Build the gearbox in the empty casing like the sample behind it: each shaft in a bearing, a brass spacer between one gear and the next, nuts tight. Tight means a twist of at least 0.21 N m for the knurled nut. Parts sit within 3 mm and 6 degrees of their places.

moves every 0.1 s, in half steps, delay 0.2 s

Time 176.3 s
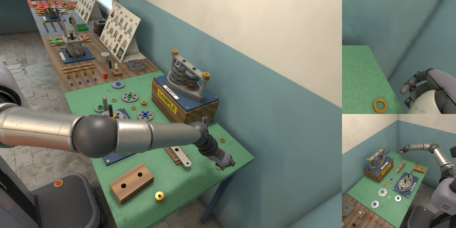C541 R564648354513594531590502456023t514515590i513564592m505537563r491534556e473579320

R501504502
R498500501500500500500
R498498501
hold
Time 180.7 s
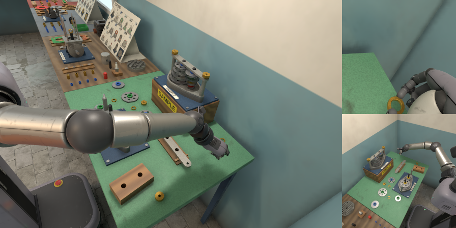C541 R559638361514594531590501456011t514522591i515554592m505537556r491535550e472572318

hold
R477494507
R454488514
R422480525500502500500
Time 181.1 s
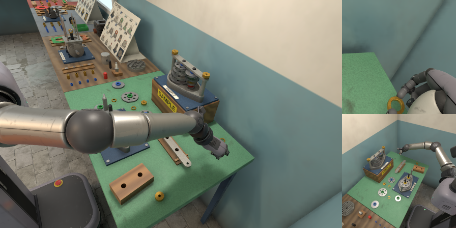C541 R558638361514594531590502456011t514522591i515554592m505537556r491535550e471572317

R399474532e476472455
R384472539
R379472541500502500500
R377470541t500502499
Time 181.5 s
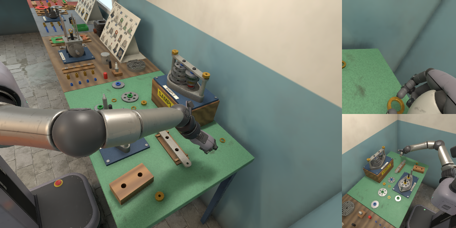C541 R543635365514594531589501455011t514522591i515554591m505537556r491535550e468567310

R375470542501504502500t500503499
R375472542
R375472542501504502500t500504498i501495498m500500499r500500499
R375472542m500501498
